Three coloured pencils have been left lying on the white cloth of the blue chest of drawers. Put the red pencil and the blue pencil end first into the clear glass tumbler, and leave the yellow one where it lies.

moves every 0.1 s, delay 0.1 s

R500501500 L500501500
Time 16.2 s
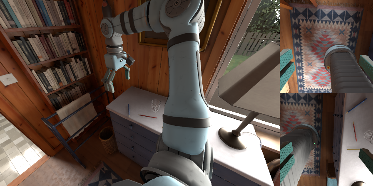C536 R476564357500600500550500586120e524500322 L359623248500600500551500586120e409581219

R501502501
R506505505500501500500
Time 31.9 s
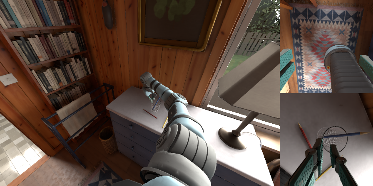C536 R521626408521594528584469544033e541581342 L359623248500600500551500586120e409581219

R474512505490474508500
R482531503493480506500
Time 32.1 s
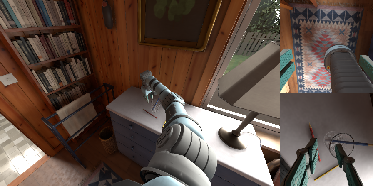C536 R516628409510597523576478561036e536582343 L359623248500600500551500586120e409581219

R490546500496488503500
R498547498499494501500
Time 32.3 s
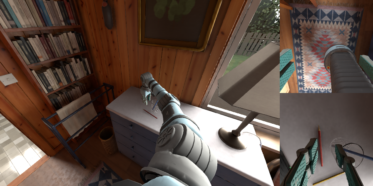C536 R514637409505598520570482569036e533585342 L359624248500600500551500586120e409581219

R502537498500497500500
R503520498
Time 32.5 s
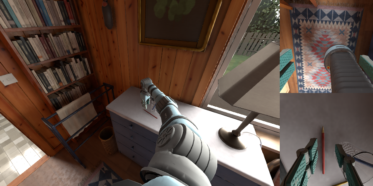C536 R514645408505598519568483571036e532588341 L359623248500600500551500586120e409581218

R502508499
R501501500
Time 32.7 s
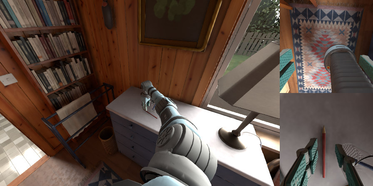C536 R514647408505598519568483572036e532588341 L359623248500600500551500586120e409581218

hold
R500502500500500500488
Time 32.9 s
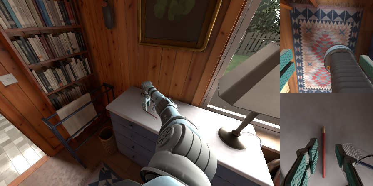C536 R514647408505598520568483571036e532588341 L359623248500600500551500586120e409581219

R500507500
R500514500
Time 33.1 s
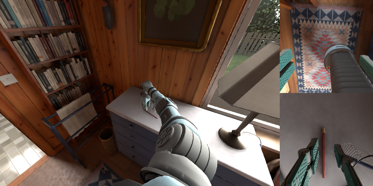C536 R514648408505598519568483572024e532589341 L359623248500600500551500586120e409581219

R500521501
R499525501
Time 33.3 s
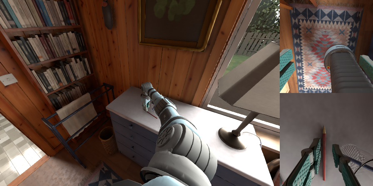C536 R514652408504598519568483572024e529590340 L359623248500600500551500586120e409581219

R499521501501500500500
R499515500
